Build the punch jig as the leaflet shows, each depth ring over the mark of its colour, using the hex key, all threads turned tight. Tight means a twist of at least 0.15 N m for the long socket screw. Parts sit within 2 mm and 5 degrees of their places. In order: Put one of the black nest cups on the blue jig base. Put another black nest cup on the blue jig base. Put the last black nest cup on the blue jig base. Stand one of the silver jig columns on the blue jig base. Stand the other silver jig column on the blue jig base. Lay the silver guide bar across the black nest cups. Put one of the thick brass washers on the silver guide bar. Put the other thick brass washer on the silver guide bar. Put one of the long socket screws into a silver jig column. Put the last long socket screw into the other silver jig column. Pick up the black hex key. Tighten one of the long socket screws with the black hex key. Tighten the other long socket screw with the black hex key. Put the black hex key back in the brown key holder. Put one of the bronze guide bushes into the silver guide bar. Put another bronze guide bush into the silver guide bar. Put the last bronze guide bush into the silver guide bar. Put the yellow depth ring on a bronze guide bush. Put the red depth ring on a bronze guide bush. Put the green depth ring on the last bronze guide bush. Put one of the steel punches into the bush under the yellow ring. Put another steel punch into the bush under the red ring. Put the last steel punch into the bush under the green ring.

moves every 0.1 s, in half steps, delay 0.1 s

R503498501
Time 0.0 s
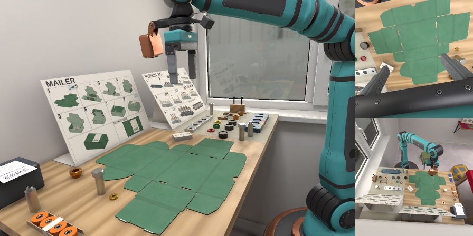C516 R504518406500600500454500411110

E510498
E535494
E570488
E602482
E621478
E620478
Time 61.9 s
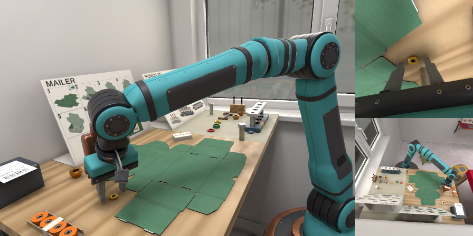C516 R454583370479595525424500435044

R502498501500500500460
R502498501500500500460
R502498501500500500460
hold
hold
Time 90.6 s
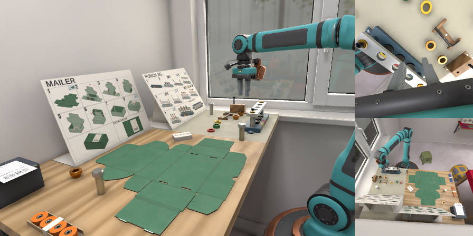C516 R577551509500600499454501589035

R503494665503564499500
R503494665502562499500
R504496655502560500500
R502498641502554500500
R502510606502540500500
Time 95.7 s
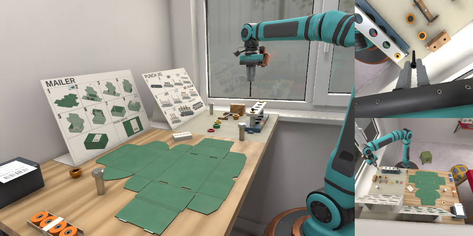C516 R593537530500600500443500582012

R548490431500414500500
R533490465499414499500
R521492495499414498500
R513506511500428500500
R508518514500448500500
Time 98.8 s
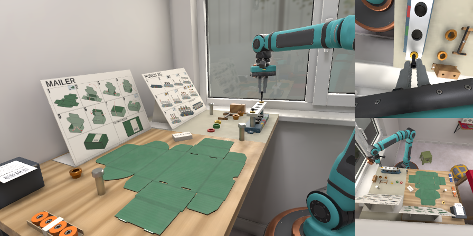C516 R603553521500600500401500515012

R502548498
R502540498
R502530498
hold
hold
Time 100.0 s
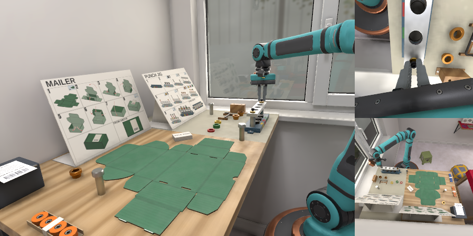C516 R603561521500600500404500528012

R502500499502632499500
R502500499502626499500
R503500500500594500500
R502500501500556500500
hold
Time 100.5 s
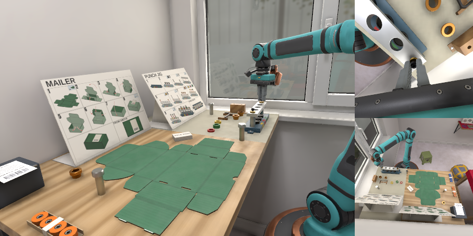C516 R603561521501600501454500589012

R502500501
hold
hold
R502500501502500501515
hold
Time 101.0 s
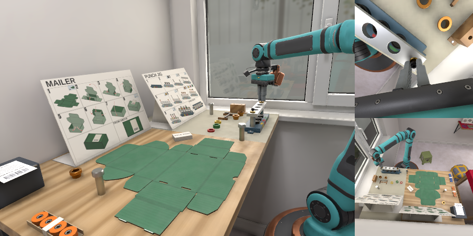C516 R603561521501600500464500593012

hold
hold
hold
hold
R501480498
R498462499500498500500
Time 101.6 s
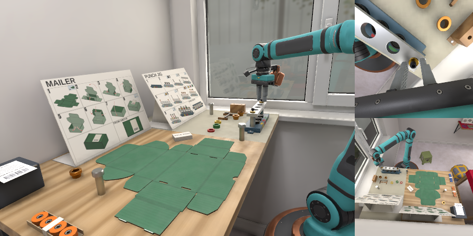C516 R603562521500600501464499593027

R486438503506490502500
R468426511512480507500
R435436521525464514500
R409454530534448521500
R387476536540436528500
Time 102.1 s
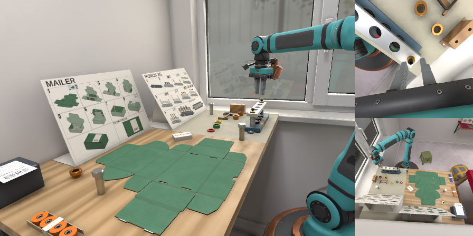C516 R599552522498600506456494590027

R375488537541430533497
R370502537539430539500
R374518535536432541500
R398552528528446537500
R430584519520462528500
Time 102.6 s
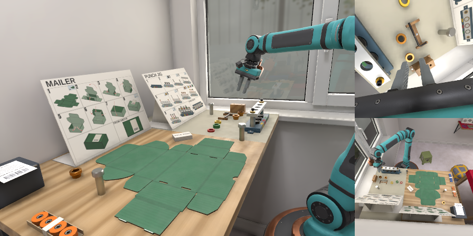C516 R576550529472593523428464559024

R461606510511478516500
R483614503
R496600500
R501580497
R501550497
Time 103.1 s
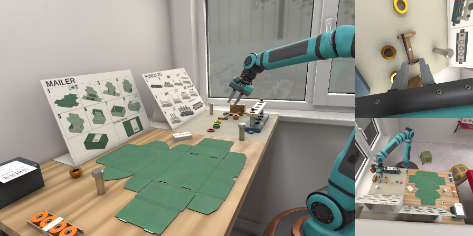C516 R567566532457587524424451543024

hold
hold
hold
hold
R502498499
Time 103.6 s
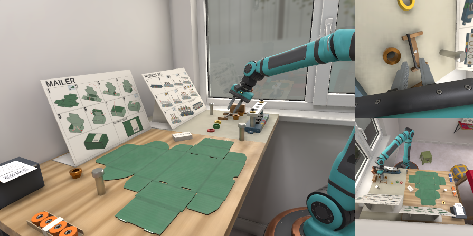C516 R567575532457587524424450542024

R500500500501500502491
R495514503
R485528506501502502500
R482538508500502500500
R480536509
R488526507
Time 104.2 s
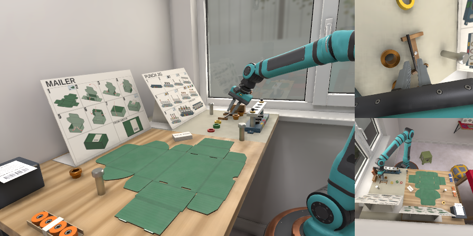C516 R565578533456587525425450543015

hold
hold
hold
R501498497500500500485
hold
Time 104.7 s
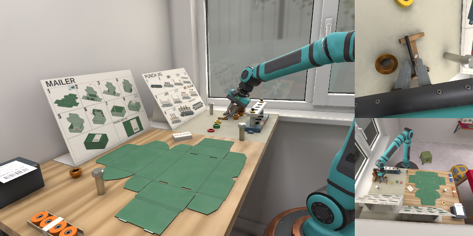C516 R564581534457587525425450543015

hold
R502498499
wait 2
R502486499
R502470499500498500500
R507450496498494497500
R514430492495486491500
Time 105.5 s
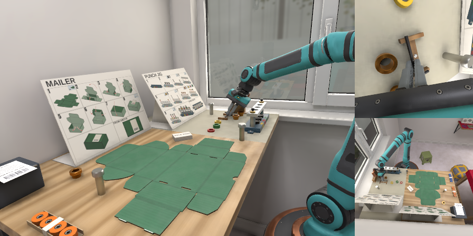C516 R564580534457587525425450543005

R530410483490468478500
R546394475485448465500
R564382471484430450500
R573378468486420441500
R580390469492414433500
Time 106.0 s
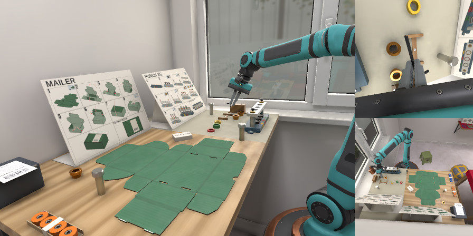C516 R568567531463592514413461531005

R584404472499412431500
R586426475505412431500
R585444477513412432500
R584462481520412434500
R581472483530412436500
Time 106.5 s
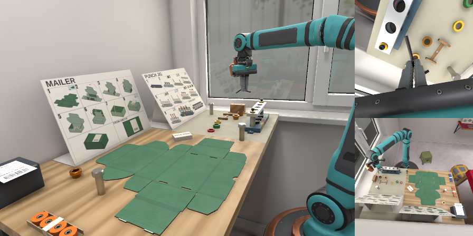C516 R584548526505600503404506473005

R578482488537412441500
R575486491543412446500
R572486492549412451500
R566486492554412457500
R563486492560410465500
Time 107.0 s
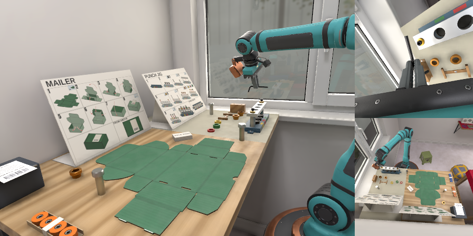C516 R598544524531588536442548434005

R557488491564410472500
R552500490563414482500
R544512486559422487500
R532530487543442492500
R519540491530462497500
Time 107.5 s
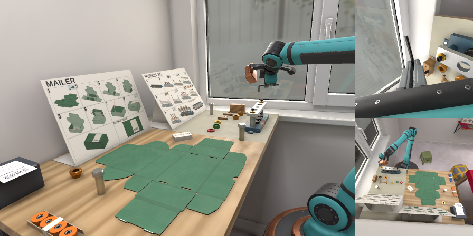C516 R609543523512561579490580440005

R508534495
R504522500506492500500
hold
hold
hold
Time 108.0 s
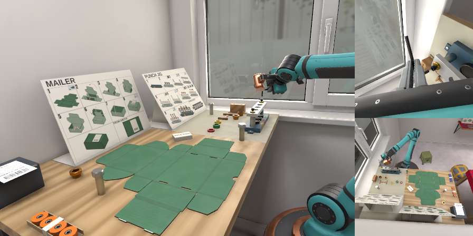C516 R611549522499550587500587450005

R500500500
R500502500
R498508502502496500500
R498514504502492500500
R498516504
R498514502
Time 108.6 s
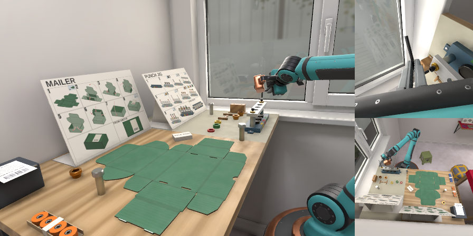C516 R611550522497549587502587451005

R500510502
R500508502500498500500
R500504502500496500500
R498504502
R500502500500500500500
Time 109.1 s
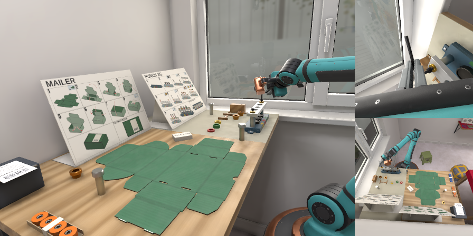C516 R611552522495549587503587451005

R500502498500506500500
R500502498500502500500
R502500500498496500500
R502500500498498500500
R502500500500504500500
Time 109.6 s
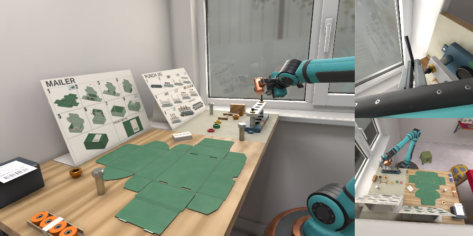C516 R611553522495549587503587451005

R502500500500502500500
R500500502500496500500
R500500502500498500500
R500500500500504500500
R500500500500504500500
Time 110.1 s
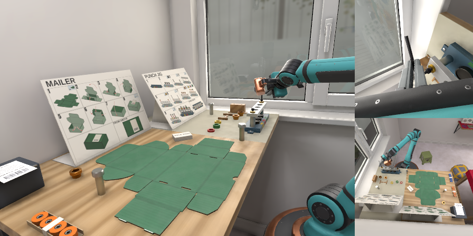C516 R611553522495549587503587451005

R500502500
R500500502500498500500
hold
hold
hold
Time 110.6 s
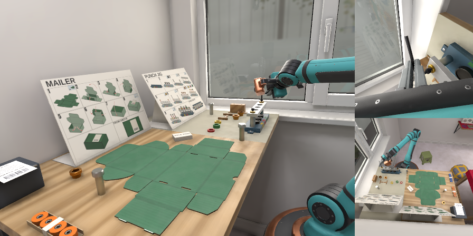C516 R611553522496549587502587451005

hold
hold
hold
R500502502
R500504504
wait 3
R500504504500500500515
hold
hold
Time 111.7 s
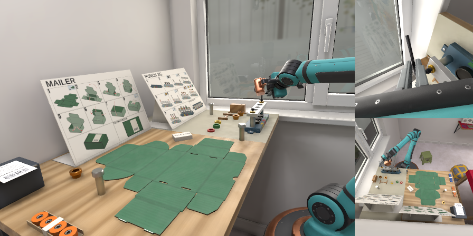C516 R611553522496549587502587451019

hold
R500498500
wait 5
R502498500
hold
hold
hold
R500488490
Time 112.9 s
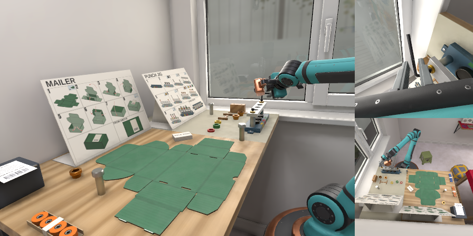C516 R611553522496549587502587451020

R501480482496500500500
R503476482484500499500
R502480490466500499500
R502488508440500495500
R499494524420500495480
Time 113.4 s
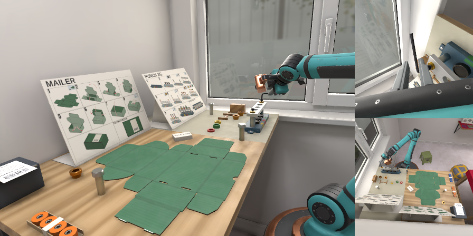C516 R611550520496556583502583444020

R497498534404500496500
R496498538398498497500
R496496538394498497500
R498494534398500497500
R501506528412500496500
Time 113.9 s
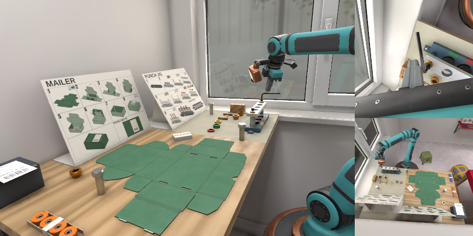C516 R611550525498590543504543410000

R501520522432500497500
R503534512458500498500
R504540504
R502532500
hold
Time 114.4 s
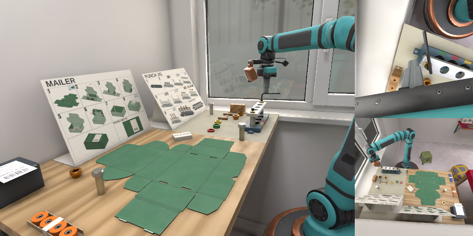C516 R611554529500600501505501400000

hold
hold
R502498498
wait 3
R502498496
hold
hold
R509498486498498500500
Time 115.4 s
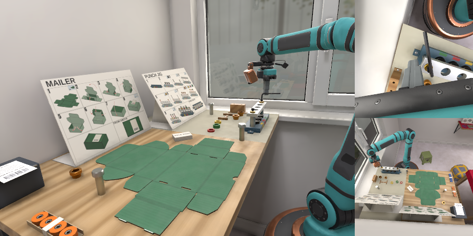C516 R611556529500600500505500400000

R515498475498496500500
R520498455500494500500
R517498437500492500500
R501498422500490500500
R478496412500488500500
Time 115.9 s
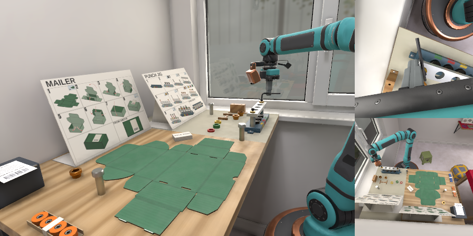C516 R613556524500600500507500400000

R451498419500486500500
R428498436500484500500
R413498467500484500500
R407500499500484500500
R413500535500486502500
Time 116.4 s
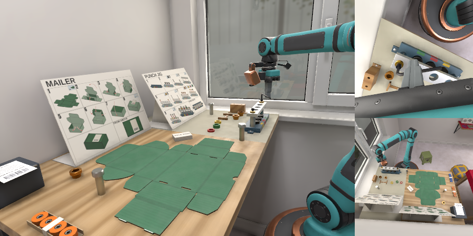C516 R605556511500600500516500401000

R428500562500486502500
R457498583500486502500
R486500593498484502500
R521500592500484502500
R551500580500484500500
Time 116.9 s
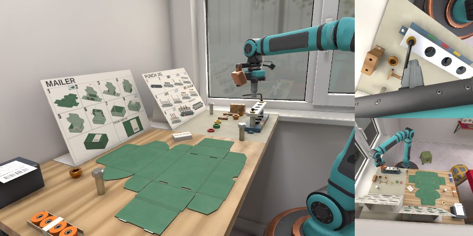C516 R592556519500600500525500403000

R578498554502486501500
R594498527500486500500
R596498490500486500500
R589498459501486498500
R567498429501486498500
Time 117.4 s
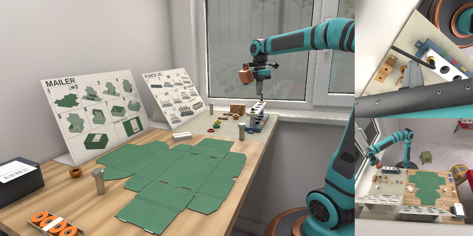C516 R603556532499600499534500406000

R541498411501484498500
R508498404501484498500
R477498407500484500500
R445498424500486500500
R422498446500486500500
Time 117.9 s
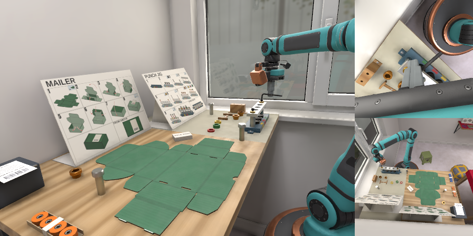C516 R613556518500600500543500410000

R410498478500486500500
R407500512500486500500
R418500544499486502500
R436500569499484502500
R467500588499484502500
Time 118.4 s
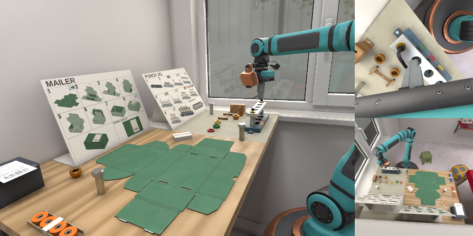C516 R596556513501600500552500415000

R499500594499484502500
R535498588499486502500
R562498572502486501500
R584498544502486501500
R595498514503484500500
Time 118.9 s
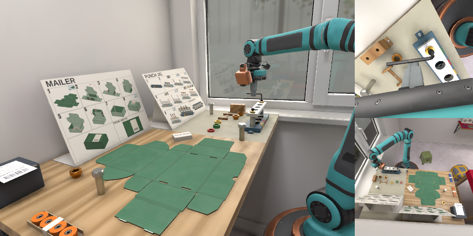C516 R596556529500600499560499420000

R594498477501486498500
R582498448501486498500
R558498423501486498500
R531498407500484500500
R496498404499484499500
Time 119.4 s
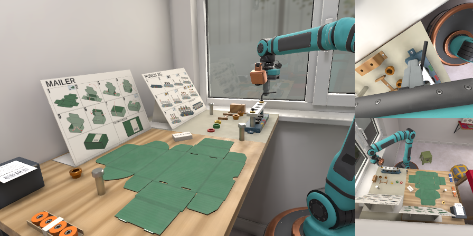C516 R612556526499600500568500426000

R465498409499484499500
R436498431499486499500
R416500456500486500500
R408500492500486500500
R408500523499486501500
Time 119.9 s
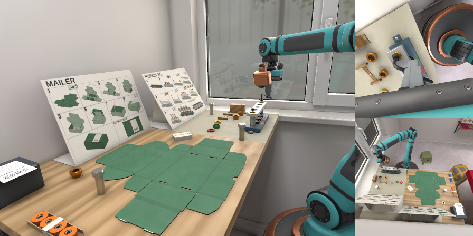C516 R606556511501600500575500434000

R423500555498486501500
R446500576498484501500
R478500591500484503500
R510500593501484502500
R546498583501486502500
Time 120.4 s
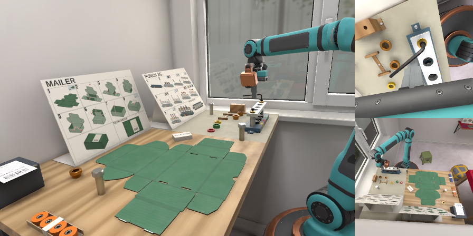C516 R592557520501600499581499441000

R572498565501486502500
R590498534500486500500
R596498502502486499500
R589498466502486499500
R576498436502484499500
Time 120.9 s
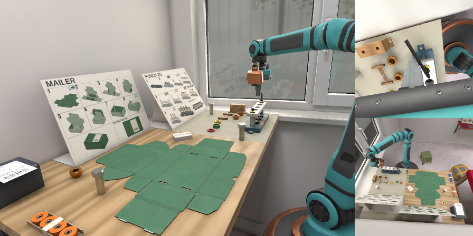C516 R604557532499600499586500449000

R548498415502484499500
R520498403499484498500
R484498407499486498500
R455498415499486498500
R428498441500486500500
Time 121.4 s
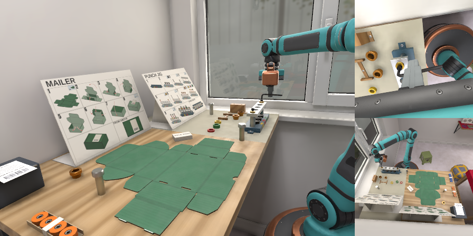C516 R612557518500600500591500458000

R413498466500486500500
R408500502498486501500
R413500535498486501500
R430500565
R456500584
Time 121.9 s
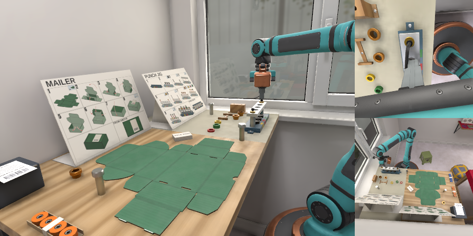C516 R599557511501600500594499466000

R489500592
R522500592501498502500
R546498575
R560498556
R559498531
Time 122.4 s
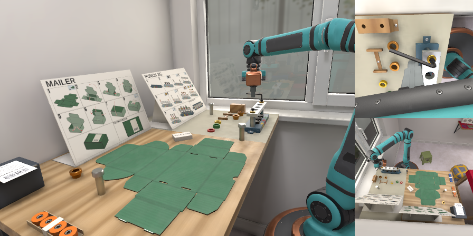C516 R594557527500600499595500469000

R549498516
R533498506
hold
hold
hold
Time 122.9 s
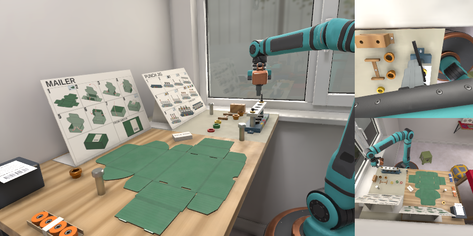C516 R603557533500600500595500470000

hold
R497480497
R494464496
R496454480
R499456465500500500524
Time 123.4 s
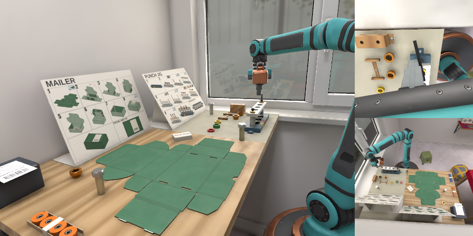C516 R603555532500600500595500469000

R505470450
R508482445
R507494458
hold
hold
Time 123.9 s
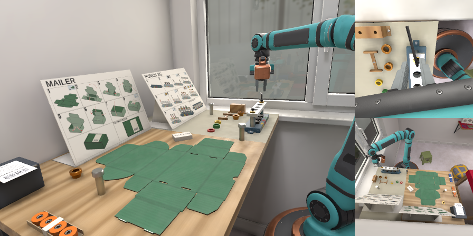C516 R603550526500600500595500469024

hold
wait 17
R501508497
R503520497500496500500
R503530497
R503532497
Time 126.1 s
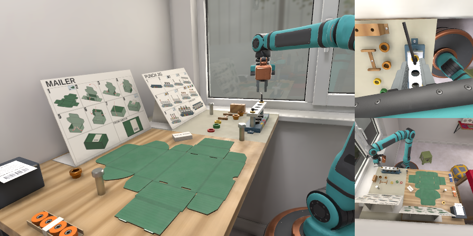C516 R603551524500600500595500470024

R501522497
hold
hold
hold
R502500499501500502476
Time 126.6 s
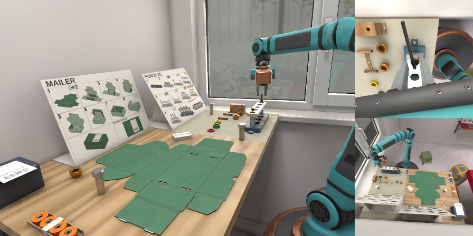C516 R604555524500600499596500471024

hold
hold
hold
hold
hold
R503498497502516499500
